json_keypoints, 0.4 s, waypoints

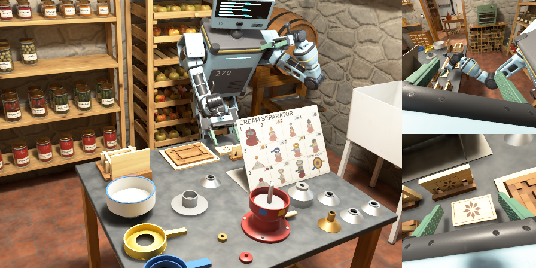R 698 -267 52, 76 6 -65, 8 -100 -1, 110. L 352 96 395, 23 -95 -19, -93 -16 -32, 110. Base. Camera 2183 -972 892, -84 32 -44, 34 94 5
{"right": {"points": [607.1, -274.8, 130.5, 692.8, -202.5, 52.7, 702.8, -332.1, 51.9]}, "left": {"points": [325.0, 210.8, 417.9, 291.8, 85.9, 374.3, 413.2, 106.7, 415.8]}, "base": [0.0, 0.0, 0.000]}

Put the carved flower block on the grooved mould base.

{"right": {"points": [613.0, -275.3, 94.6, 698.9, -204.0, 16.2, 708.9, -333.4, 16.8]}}
